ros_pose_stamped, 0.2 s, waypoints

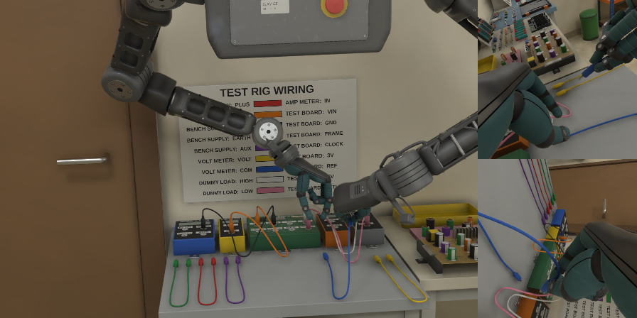R 91 -125 138, 75 -12 -65, 17 99 1, 0, tips 15 38 124, 17 55 126, 6 44 64, -10 42 57. L 185 -64 121, -28 0 -96, -1 100 1, 7, tips 15 -31 125, 15 -63 126, 6 -43 74, -10 -40 66. Base. Camera -1296 153 610, 97 -3 -23, -4 -100 -4
right_pose: {position: {x: 0.0907, y: -0.1247, z: 0.1379}, orientation: {x: 0.080, y: 0.905, z: -0.029, w: 0.416}}
right_gripper: {position: 0.0000}
right_thumb: {thumb_x: 0.0151, thumb_y: 0.0382, thumb_z: 0.1244}
right_index: {index_x: 0.0168, index_y: 0.0552, index_z: 0.1258}
right_middle: {middle_x: 0.0064, middle_y: 0.0444, middle_z: 0.0642}
right_ring: {ring_x: -0.0098, ring_y: 0.0423, ring_z: 0.0567}
left_pose: {position: {x: 0.1851, y: -0.0643, z: 0.1205}, orientation: {x: 0.005, y: -0.990, z: -0.003, w: 0.144}}
left_gripper: {position: 0.0067}
left_thumb: {thumb_x: 0.0152, thumb_y: -0.0314, thumb_z: 0.1246}
left_index: {index_x: 0.0151, index_y: -0.0629, index_z: 0.1260}
left_middle: {middle_x: 0.0064, middle_y: -0.0432, middle_z: 0.0743}
left_ring: {ring_x: -0.0098, ring_y: -0.0403, ring_z: 0.0658}
base: {forward: 0.0000, left: 0.0000, turn_left: 0.000}

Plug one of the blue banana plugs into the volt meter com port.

right_pose: {position: {x: 0.0897, y: -0.1497, z: 0.1429}, orientation: {x: 0.111, y: 0.915, z: -0.044, w: 0.386}}
right_thumb: {thumb_x: 0.0161, thumb_y: 0.0473, thumb_z: 0.1216}
right_index: {index_x: 0.0182, index_y: 0.0463, index_z: 0.1228}
right_middle: {middle_x: 0.0064, middle_y: 0.0443, middle_z: 0.0640}
right_ring: {ring_x: -0.0097, ring_y: 0.0415, ring_z: 0.0572}
left_pose: {position: {x: 0.1954, y: -0.0547, z: 0.0905}, orientation: {x: 0.005, y: -0.998, z: -0.006, w: 0.069}}
left_gripper: {position: 0.0064}
left_thumb: {thumb_x: 0.0153, thumb_y: -0.0315, thumb_z: 0.1246}
left_index: {index_x: 0.0149, index_y: -0.0627, index_z: 0.1260}
left_middle: {middle_x: 0.0063, middle_y: -0.0433, middle_z: 0.0745}
left_ring: {ring_x: -0.0098, ring_y: -0.0403, ring_z: 0.0659}
base: {forward: 0.0001, left: 0.0000, turn_left: 0.000}
